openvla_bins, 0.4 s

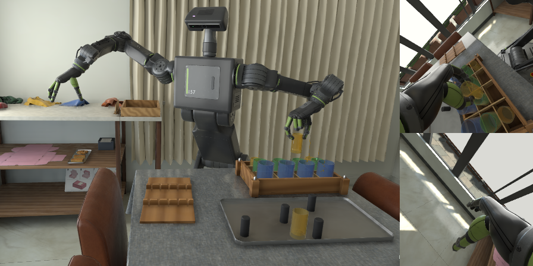R -576 -147 1398, -4 97 23, -87 8 -49, 96, tips 15 -12 123, 21 106 124, 4 106 125, -13 107 122, -28 104 102. L 369 11 1223, -3 97 22, 99 1 11, 34, tips 15 -20 124, 24 -69 126, 6 -69 125, -10 -43 56, -22 -42 51. Base. Camera 1219, 4 -97 -24

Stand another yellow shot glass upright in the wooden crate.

128 128 128 128 128 128 255 128 128 128 128 128 128 128 128 128 128 128 128 128 128 128 126 152 155 127 149 133 49 128 128 128 128 128 128 128 128 128 128 128 128 128 128 128 128 128 128
